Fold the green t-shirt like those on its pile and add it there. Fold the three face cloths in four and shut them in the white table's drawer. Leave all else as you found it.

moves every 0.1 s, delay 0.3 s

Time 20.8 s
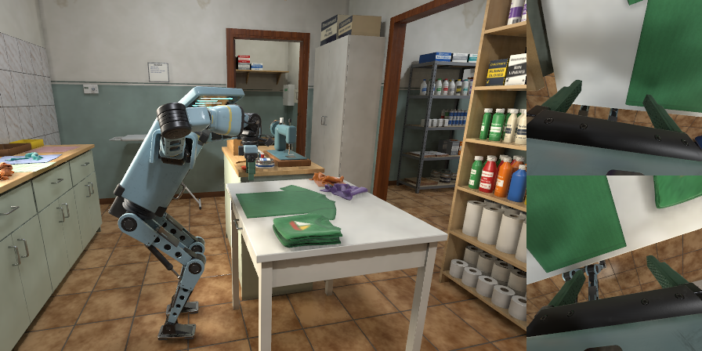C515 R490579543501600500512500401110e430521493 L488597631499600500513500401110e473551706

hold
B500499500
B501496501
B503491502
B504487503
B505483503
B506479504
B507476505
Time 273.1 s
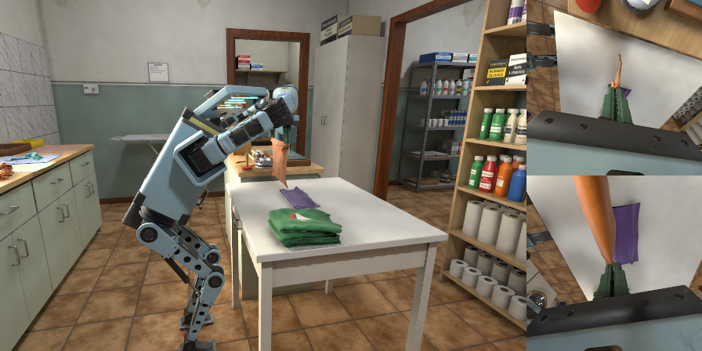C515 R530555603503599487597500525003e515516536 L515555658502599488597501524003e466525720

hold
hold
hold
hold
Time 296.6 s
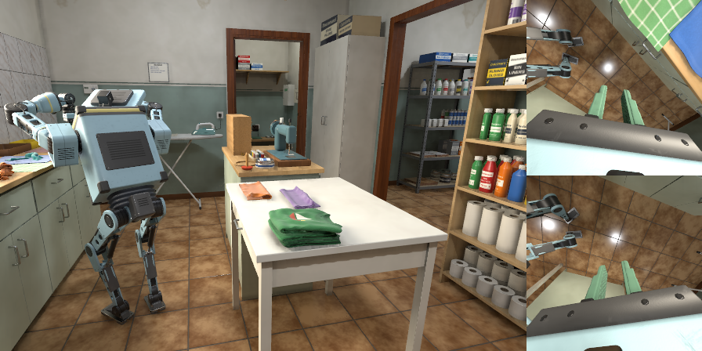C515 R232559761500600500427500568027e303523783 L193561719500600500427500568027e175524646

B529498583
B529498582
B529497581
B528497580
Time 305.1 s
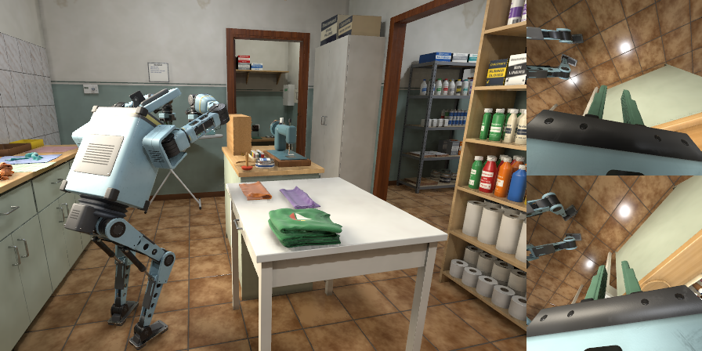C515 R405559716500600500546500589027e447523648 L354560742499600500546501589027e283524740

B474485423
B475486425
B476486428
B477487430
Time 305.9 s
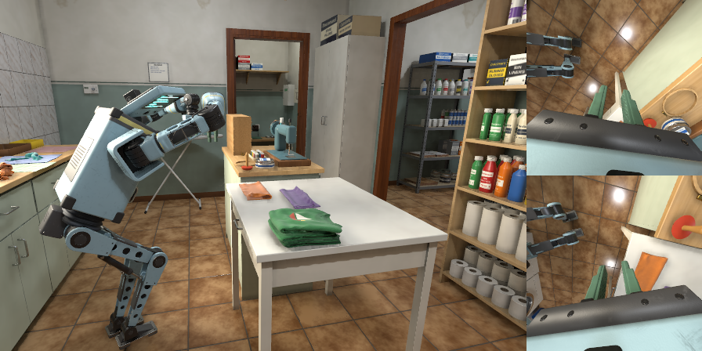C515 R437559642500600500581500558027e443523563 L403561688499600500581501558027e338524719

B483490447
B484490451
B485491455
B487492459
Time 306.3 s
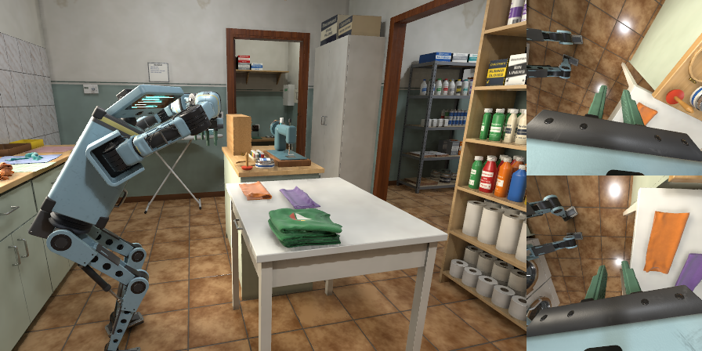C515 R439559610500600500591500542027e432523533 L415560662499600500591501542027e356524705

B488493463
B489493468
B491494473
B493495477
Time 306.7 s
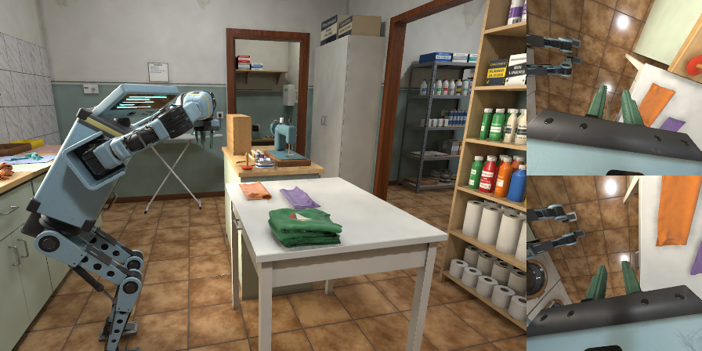C515 R437559587500600500596500530027e420523512 L420560642499600500596500530027e367524693

B494496481
B496497487
B497499492
B499500496
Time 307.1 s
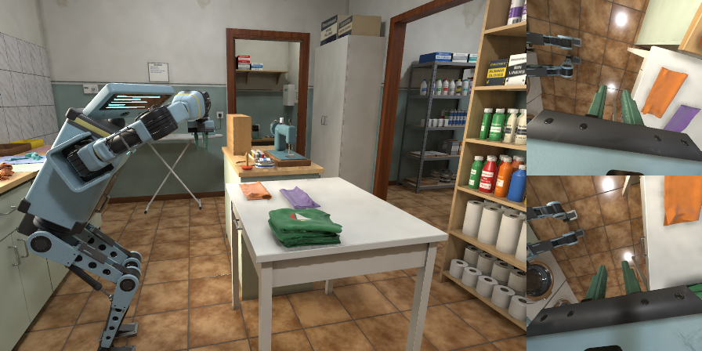C515 R435559573500600500598500522027e412523501 L422561629499600500598500522027e373524685

hold
hold
hold
hold
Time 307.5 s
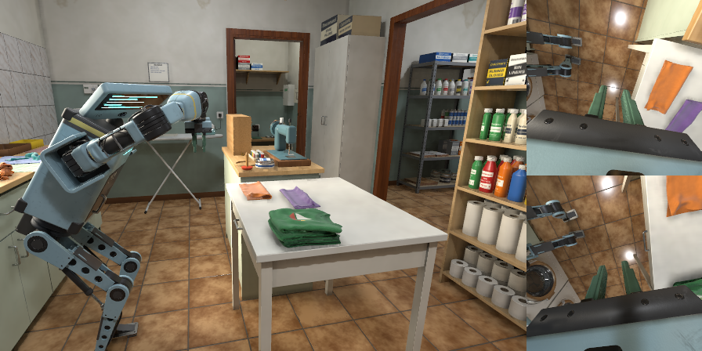C515 R434559570500600500598500520027e410523499 L422560626500600500598500520027e374524684

hold
hold
R502508498501500497509 L502501499500497500500
R503518496502500494500 L504502498500493500500
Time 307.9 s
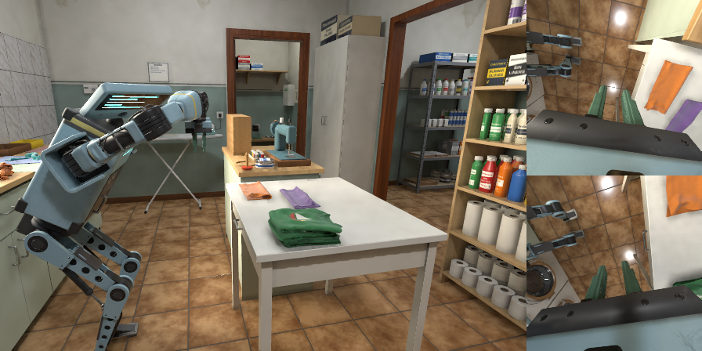C515 R434559570500600500598500520027e410523499 L422561626500600500598500520027e374524684

R505527493502499490500 L507504497500488500500
R507533492503499487500 L509504496500485500500
R508535492504499486500e498514477 L509505496500484500500
R508535492503499486500e497512479 L509505496500484500500
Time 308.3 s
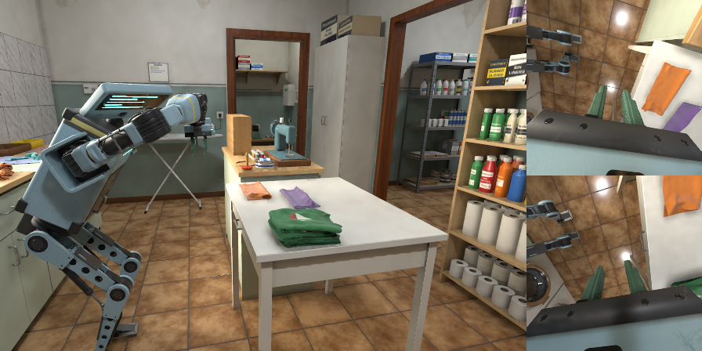C515 R435566568509600502598491520036e410527494 L424562625500600500595500530027e375524682

R508534492503499486500 L509505496500484500500
R509532493504499486500 L509504497500485499500
R509531494504500486500 L509504497500485499500
R509530494503500486500 L509505496500484500500
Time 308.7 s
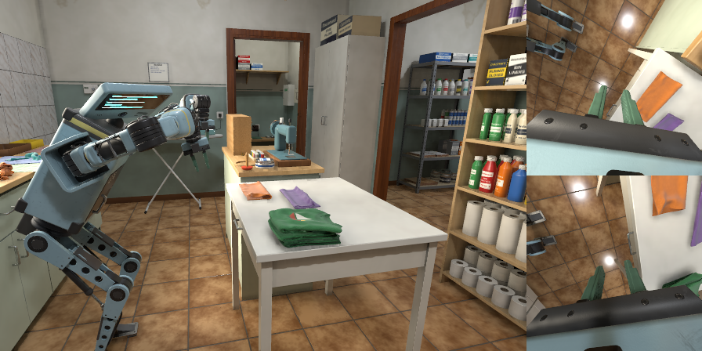C515 R439582565531595506593469520036e410533485 L428564624499600500585501553027e377524679

R509529495503499486500 L509505496500484500500
R509528496503499486500 L508505496499484500500
R508526496503499487500e500516494 L508504497499484500500
R508525497503499488500e500515493 L508505497500484500500
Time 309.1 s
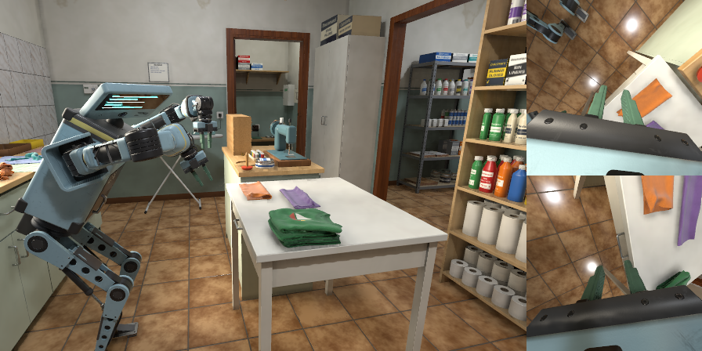C515 R443596562550586511584448519036e409541479 L432566622500600500570500571027e378525676

R509525497503500489500 L508505497500484499500
R509525497503500491500 L508505497500485499500
R510524497503500491500 L508504497500485500500
R510523497502500490500 L507505496500484500500
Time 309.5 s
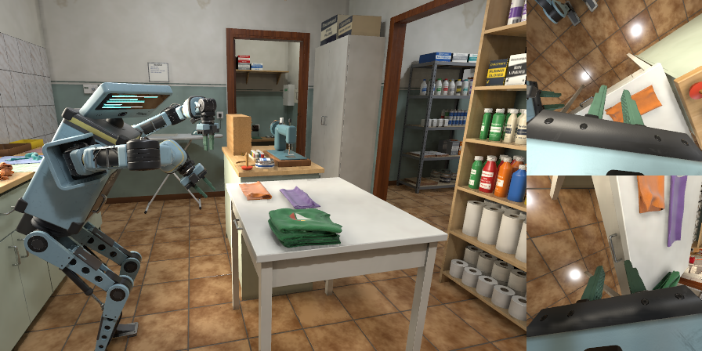C515 R447607560565574515572433517036e410549477 L435568621500600500550500586027e380525674

R510523498502500490500 L508505496500484500500
R511522498503500491500 L508505497500484500500e502498492
R511521498503500491500e500518501 L507505497500484500500
R511520498502500491500e500518503 L507504497500484500500
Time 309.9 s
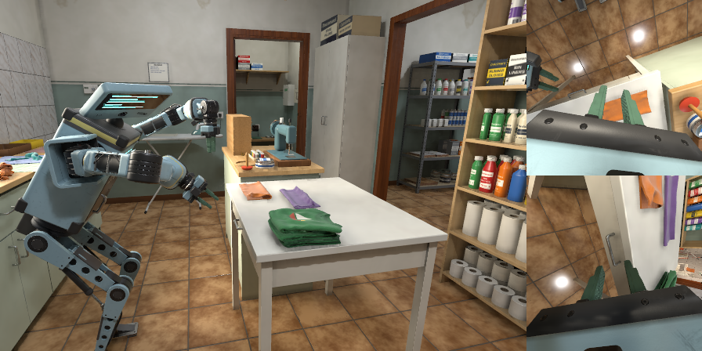C515 R451618559575564517562423515036e410559476 L439570619500600500528500596027e381525671

R511520500502500490500e500520503 L507504497500484500500
R512520500503500490500e500520505 L507505497500485500500
R512519499503500491500 L507504497499485500500
R511516500502500491500 L506504497499485500500
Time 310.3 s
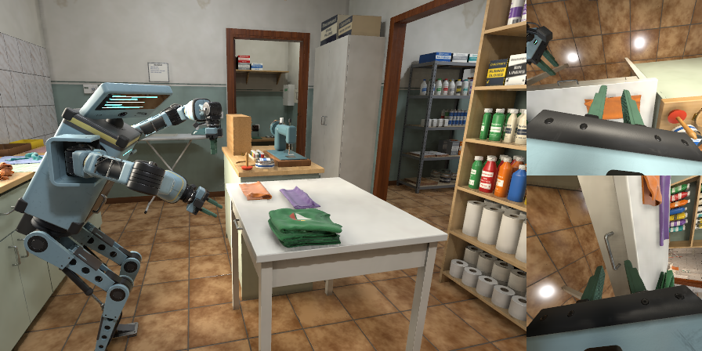C515 R456627558583552519550414512036e410568477 L442572618500600500503500600027e383525667

R509513500501500493500 L505504498500487500500
R507509500501500495500 L504503498500491500500
R503505500501500497500
L501500500500499500500
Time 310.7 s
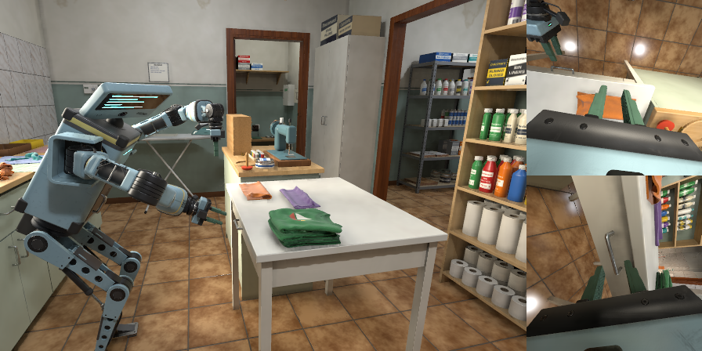C515 R461634558589540521539408509036e410575479 L444574617500600500481500598027e384525665

R500499500 L500500500
hold
hold
hold
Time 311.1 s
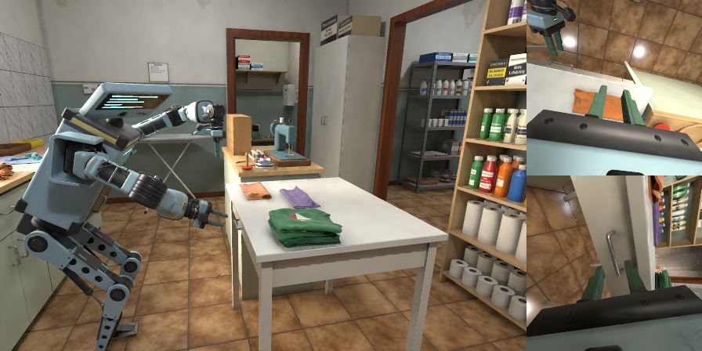C515 R462636558590537521536407509036e409577480 L445574616500600500477500597027e384526664

R503501501
R506503501
R509504501
R511505502
R512505503
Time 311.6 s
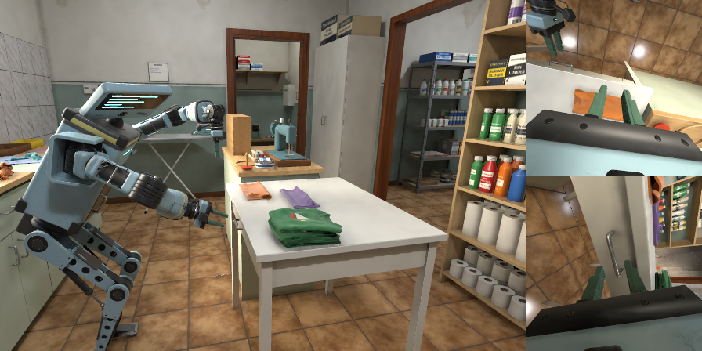C515 R463636558590537521536407509036e410577480 L445574616500600500477500597027e384526664

R512505502e503500506
R512505502e504499508
R512505502
R512505502
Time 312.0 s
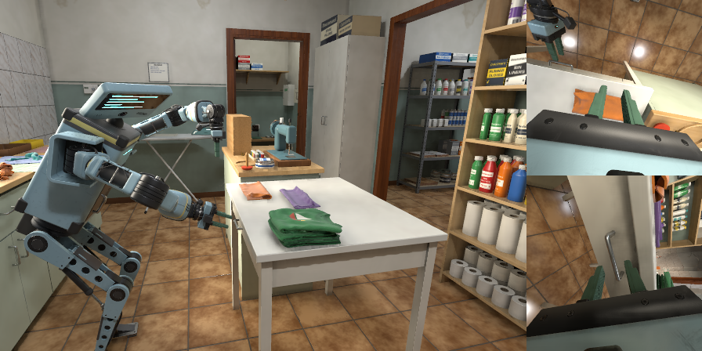C515 R468638559590537521536407509036e410578483 L445574616500600500478500597027e384526664

R512505502
R510504502
R507503501
hold
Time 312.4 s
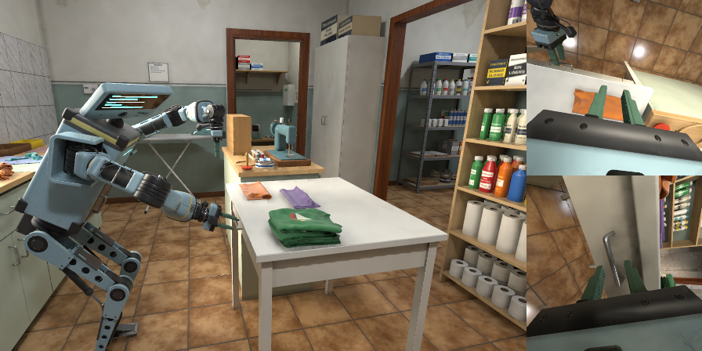C515 R473640560590537521536407509036e412578485 L445574616500600500478500597027e384526664

hold
R500500500
hold
R500500500500500500464
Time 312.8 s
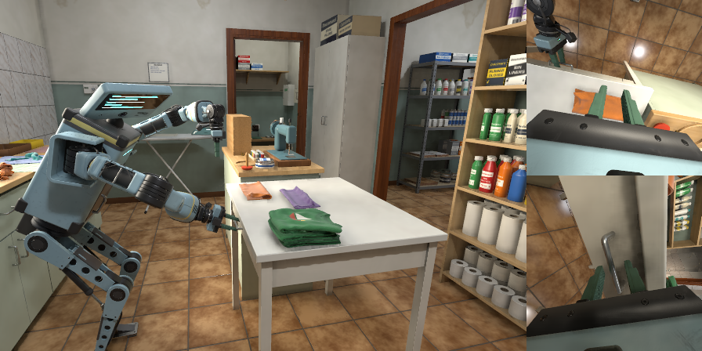C515 R476641560590537521536407509036e412579486 L445574616500600500478500597027e384526664

hold
hold
hold
hold
hold
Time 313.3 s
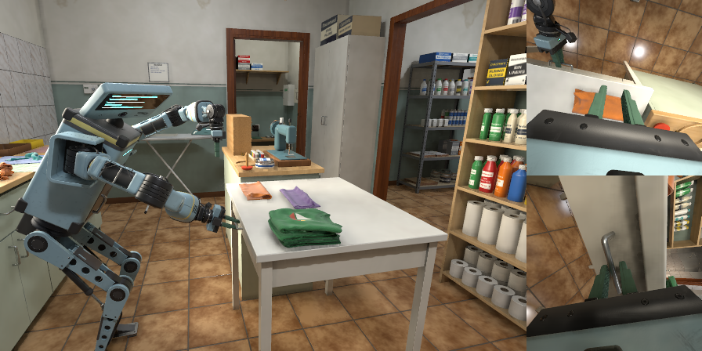C515 R476642560590538521537407509010e412579486 L445574616500600500478500597027e384526664

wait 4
R500498500
R497498499
R494498498
R490498498
R486498497
R483498496
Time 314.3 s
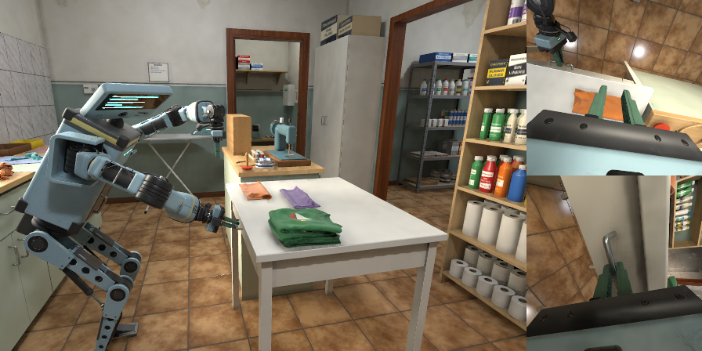C515 R475642560590538521537407509010e412579485 L445574616500600500477500597027e384526664

R481498495
R479498495
R478498494
R477498494
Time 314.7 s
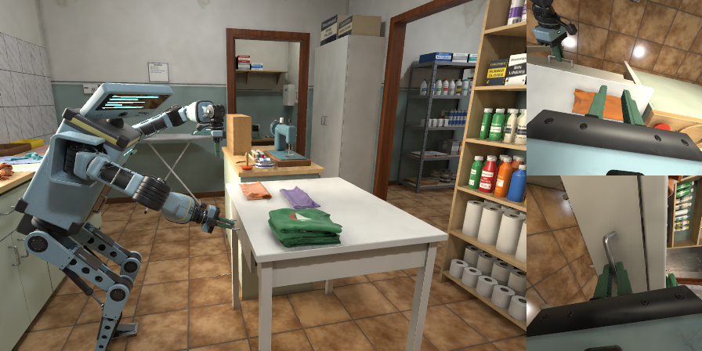C515 R468642559590538521537407509010e410580483 L445574616500600500478500597027e384526664

R477498494
R477498494
R478498494
R478498494
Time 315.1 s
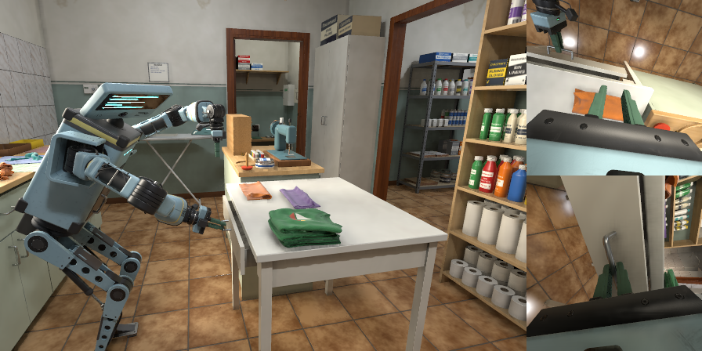C515 R459642557590538521537407509010e408582479 L445574616500600500477500597027e384526664

R477498494
R477498494
R477498494
R477498494
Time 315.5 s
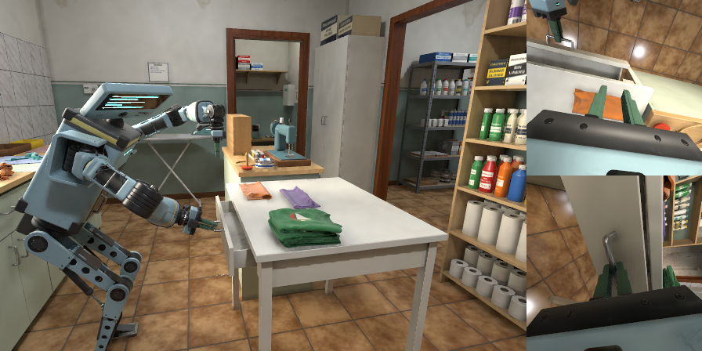C515 R449642554590538521537407509010e405584476 L445574616500600500477500597027e384526664

R477498493
R477498493
R478497493
R478497493
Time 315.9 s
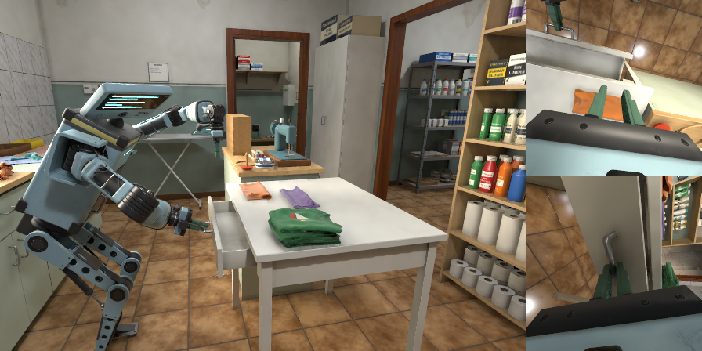C515 R439642552590538521536407509010e402586473 L445574616500600500478500597027e384526664

R478497493501501500500
R479497494
R480497494
R482497494
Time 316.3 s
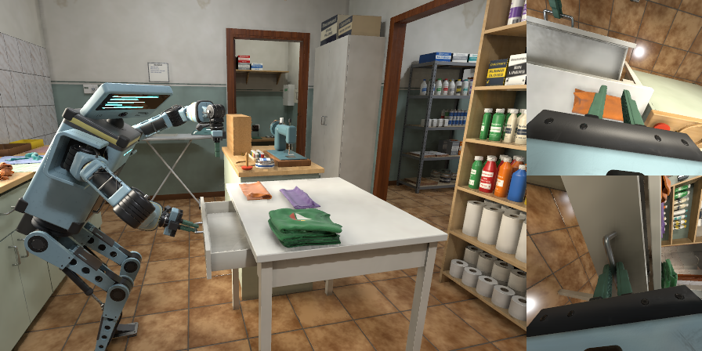C515 R429642550590538521537408509010e400589471 L445575616500600500477500597027e384526664

R485497495
R488497496
R492497497
hold
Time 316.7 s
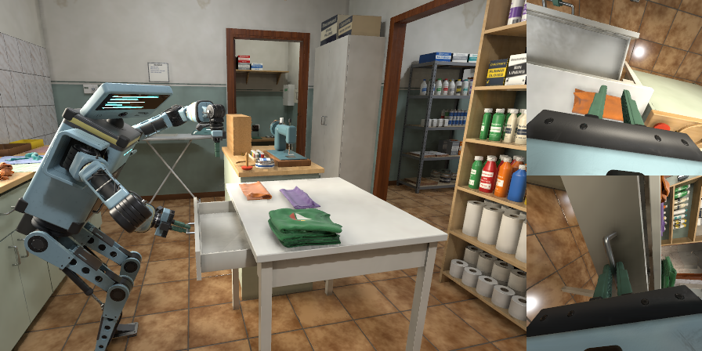C515 R422642548590538521537408509010e397592470 L445574616500600500478500597027e384526664

R499497498
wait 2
R498497498502501499530
hold
R497500499
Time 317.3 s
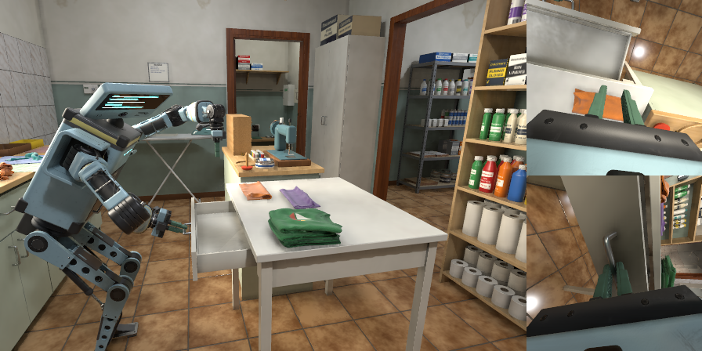C515 R420642548590538521537408509010e397593469 L445574616500600500477500597027e384526664

hold
hold
hold
hold
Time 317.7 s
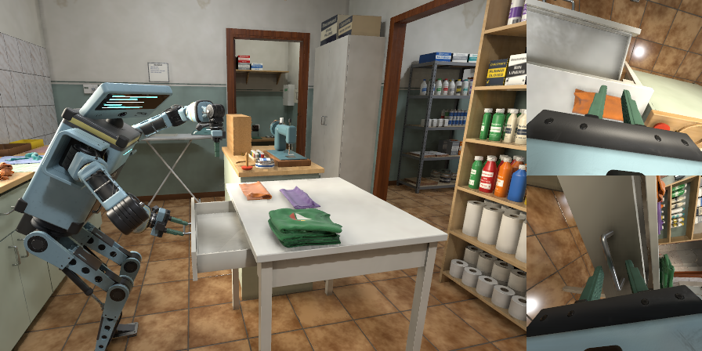C515 R419641547591537521536407508040e396593469 L445574616500600500478500597027e384526664

hold
R492498499
R484496498e490510495
R484493500e491510496
R488490504499500501500
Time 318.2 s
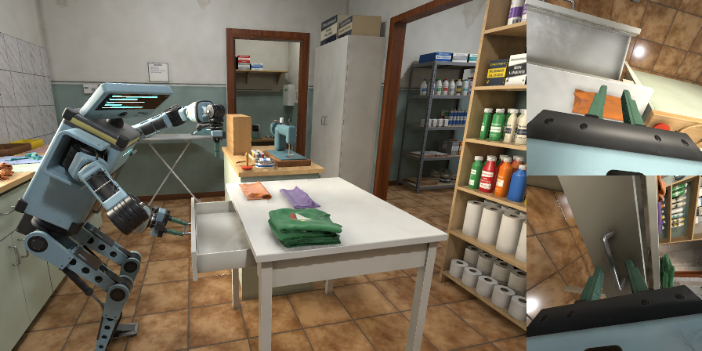C515 R418641547590537521536407507040e396593469 L445574616500600500478500597027e384526664

R492488515499499502500
R494487525499499503500
R494485532499500503500
R494485535499500503500e517513543
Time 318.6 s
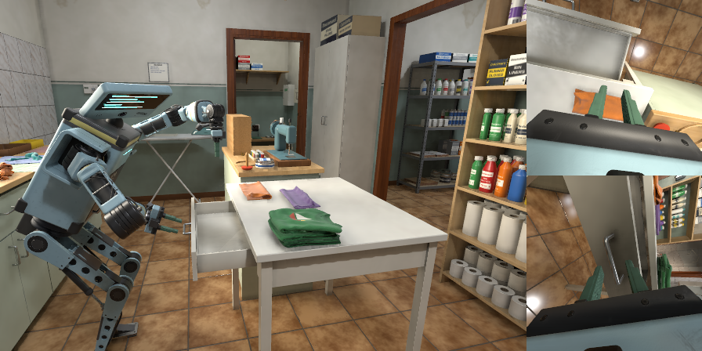C515 R412637550590539521538408509040e395597470 L445574616500600500478500597027e384526664

R496483533
R498481530500500502500
R500480528499500502500
R503479526499500502500
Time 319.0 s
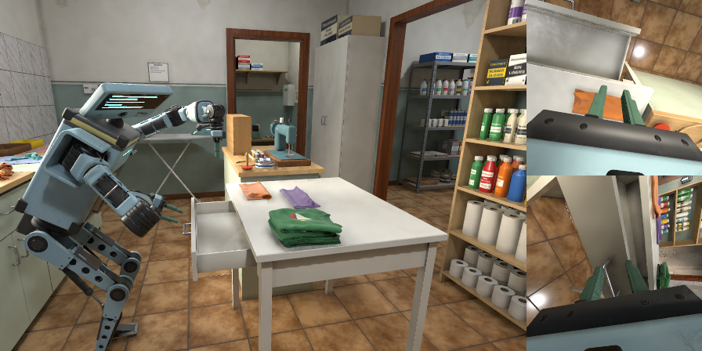C515 R410630564588543521542410510040e402602487 L445574616500600500478500597027e384526664

R507481523e505502523
R511484520500500501500e502502516
R518487517
R524490514
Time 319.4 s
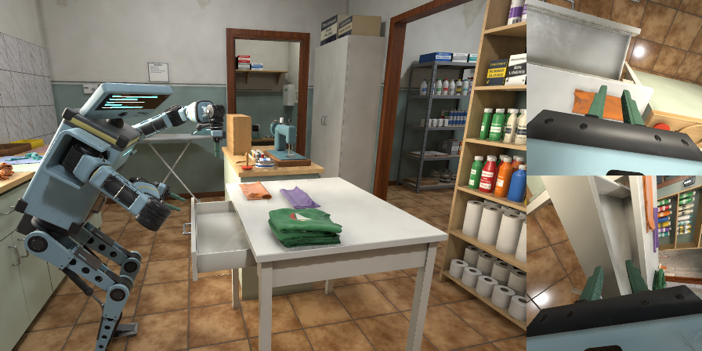C515 R412621576587546520545411510040e405604500 L445574616500600500478500597027e384526664

R523494510
R518497506
R510499503
R504499501
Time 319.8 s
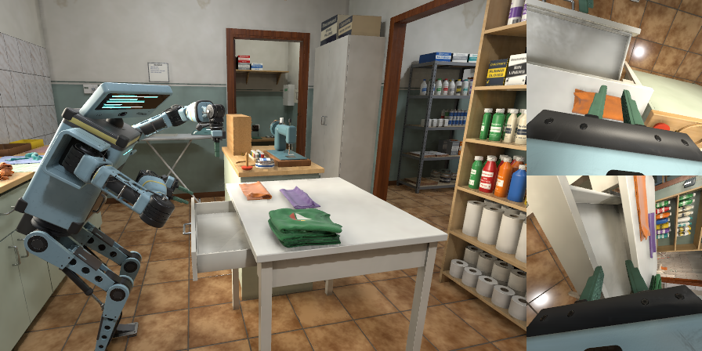C515 R421617582586547520545412510040e407602503 L445574616500600500478500597027e384526664

hold
hold
R501500498502502502500
R503500495505505503500
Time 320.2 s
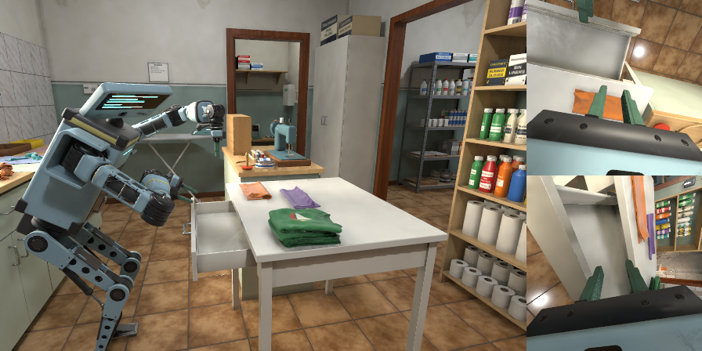C515 R423616583586547520545411510040e407601502 L445574616500600500478500597027e384526664

R506500492508507504500
R508500489510509506500
R508500488511510506500
R508500489511510506500
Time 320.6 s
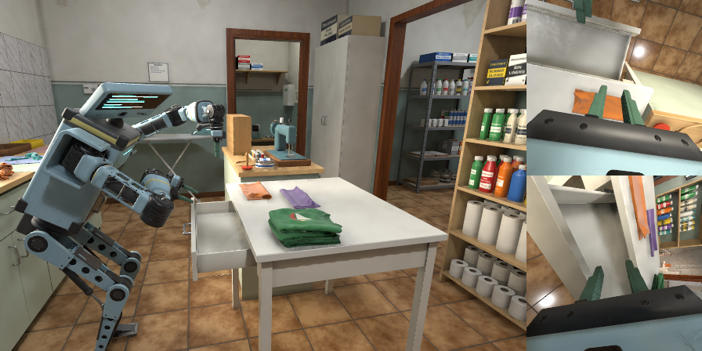C515 R425616581586549518549413501040e406602501 L445574616500600500478500597027e384526664

R508500490511509506500
R508501490511509506500e496503490
R508500489511510506500e496502491
R507500489511510507500
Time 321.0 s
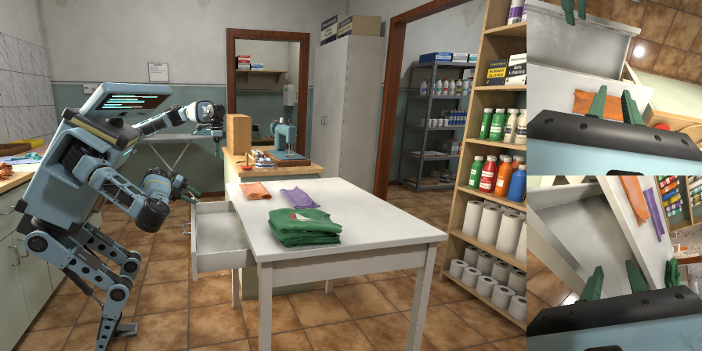C515 R428616576583554514556420479040e403605496 L445574616500600500478500597027e384526664

R507501490511510507500
R507501490511510506500
R507501490511510505500
R506501490511510505500
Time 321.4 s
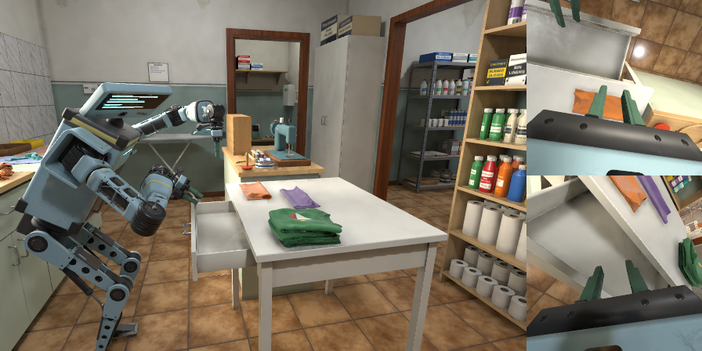C515 R432617571579560512558431457040e401607492 L445574616500600500478500597027e384526664

R506501490511510505500
R506502491511511505500
R507502491510511505500
R506503491510510505500
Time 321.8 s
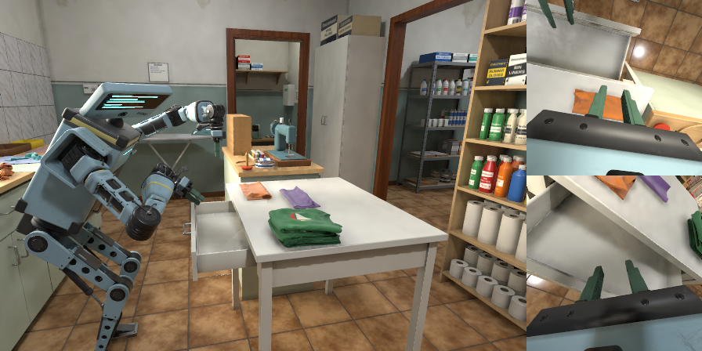C515 R434617567576564510555445437040e397609489 L445574616500600500478500597027e384526664

R506503491511510505500e494503493
R506503490511511505500
R506504490511511505500
R505504491511511505500
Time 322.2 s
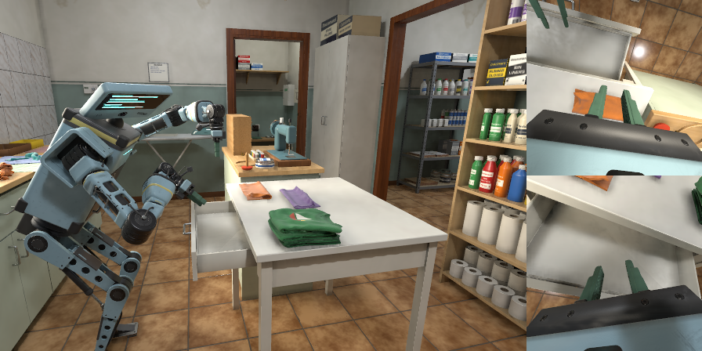C515 R437618563572569509547461421040e394611487 L445574616500600500478500597027e384526664

R505504492510511505500
R505504492510510504500
R504504493508508504500
R503502495506506503500
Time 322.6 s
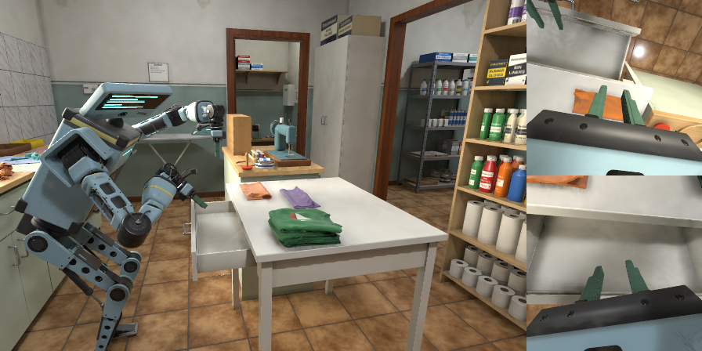C515 R440620558568572509535478409040e391614485 L445574616500600500478500597027e384526664

R501501498
R500501500501501500500
R500500500
hold
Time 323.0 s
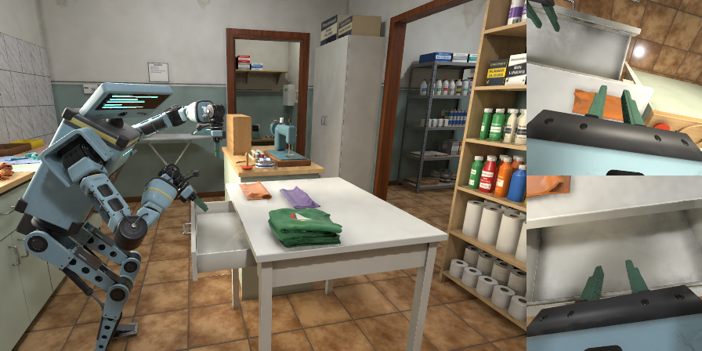C515 R441621556566574509527488404040e389616484 L445574616500600500478500597027e384526664

R501499500500500500530
R502494502500500503500
R503488505500501507500
R505481507499501511500
R506476509499502514500e530479524
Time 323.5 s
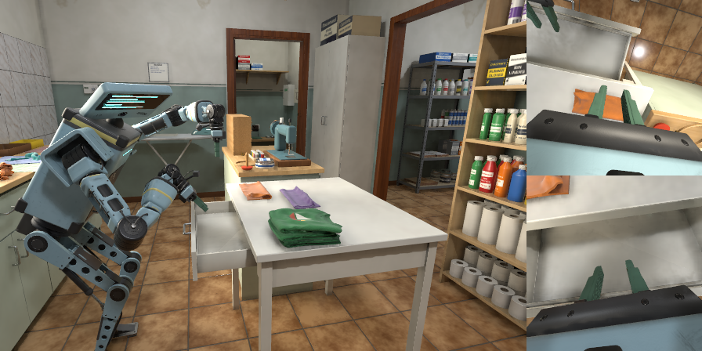C515 R441620557565576509527489404055e390615486 L445574616500600500478500597027e384526664

R507473510500502515500e535466518
R507472510500502516500e535454510
R506472510499502516500e532448506
R506473509499502515500e526451506
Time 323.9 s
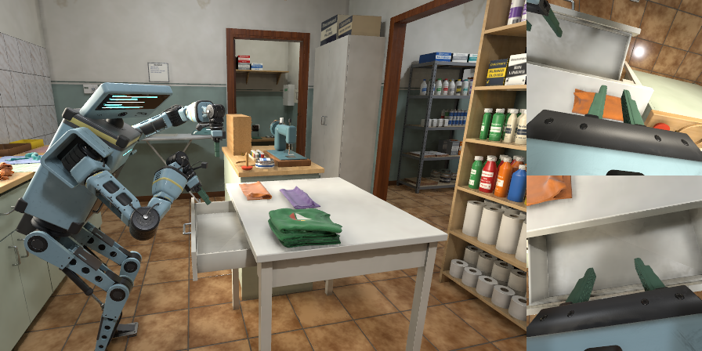C515 R444610560549587508526494404070e402606495 L445574616500600500477500597027e384526664

R504478507500501512500e517463506
R503484506500501509500e510475505
R502492503
hold
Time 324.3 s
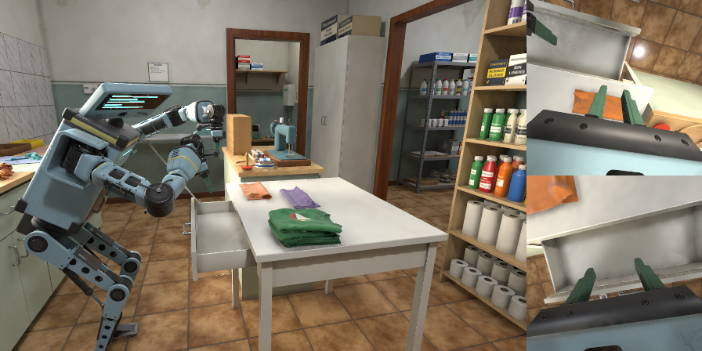C515 R446599564529595506524499403070e413586497 L445574616500600500478500597027e384526664

R500500500
hold
B501500500
B507500501
B520500502
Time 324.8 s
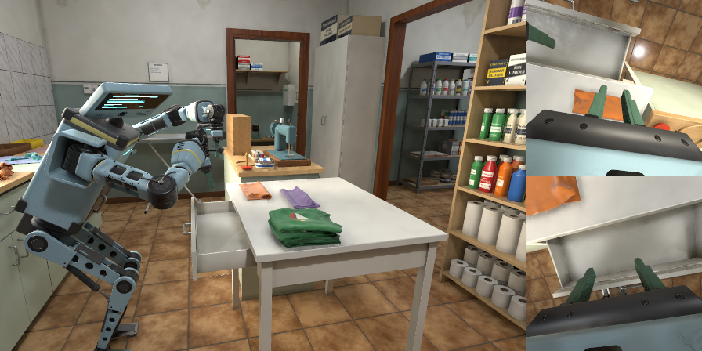C515 R447597565526596506523500403070e414583498 L445574616500600500478500597027e384525664

R502501500500500501500 B534500503
R504503501 B545500504
B554500505
B559500506
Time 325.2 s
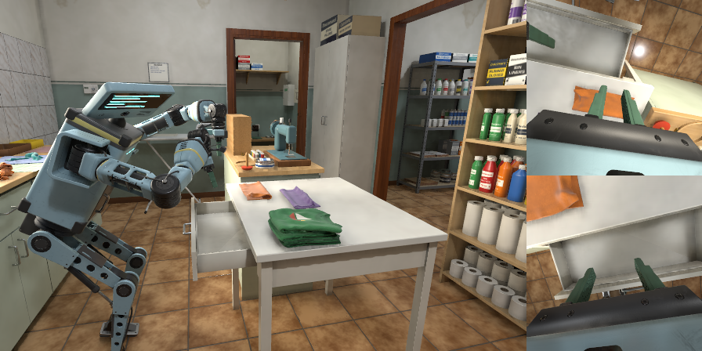C515 R454596567526596506524500403070e423583501 L452574618500600500477500597027e391525666

B559500506
B556500506
B551500505
B542499504
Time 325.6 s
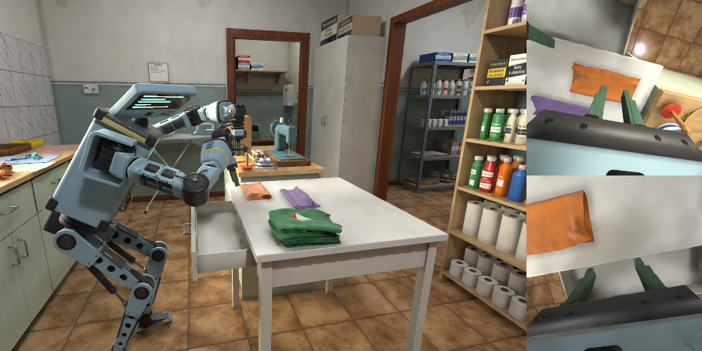C515 R479597575525597506525500403070e448583508 L477574626500600500475500597027e414525673

B530499503
B516500501
hold
hold
